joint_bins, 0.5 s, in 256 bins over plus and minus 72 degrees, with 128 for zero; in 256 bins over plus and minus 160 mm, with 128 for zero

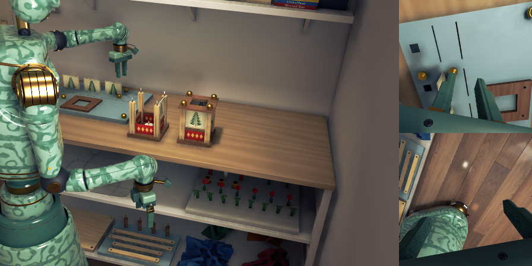R joints 6 -1 11 102 137 123 126, 371 -297 680, 0 0 -100, 0 -100 0, 110. L joints 72 60 -56 81 118 -122 -5, 524 444 949, 0 -1 -100, -89 -45 0, 30. Torso joints 306. Base. Camera -17 -1366 1625, 43 77 -47, 89 -46 6

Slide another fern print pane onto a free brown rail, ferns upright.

128 128 128 128 128 128 128 255 120 136 133 107 119 143 122 70 128 128 128 128
